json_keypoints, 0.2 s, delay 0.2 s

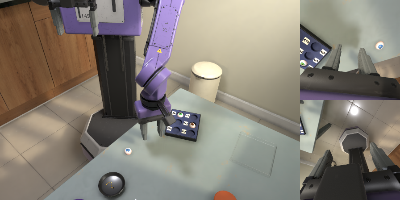R 424 6 1068, 0 0 -100, 0 -100 0, 94. L 580 236 808, -1 1 -100, 33 -94 -1, 42. Camera 1060 244 1331, -77 -3 -63, -4 100 1
{"right": {"points": [424.1, 5.7, 1188.1, 424.1, 62.6, 1068.0, 424.1, -51.4, 1068.1]}, "left": {"points": [580.7, 235.2, 928.1, 590.3, 206.7, 807.8, 569.7, 264.9, 808.3]}}

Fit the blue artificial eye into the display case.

{"right": {"points": [424.0, 5.3, 1188.2, 423.9, 62.4, 1068.2, 423.9, -51.6, 1068.2]}, "left": {"points": [618.0, 163.8, 919.6, 633.9, 136.9, 799.7, 602.7, 190.2, 799.5]}}
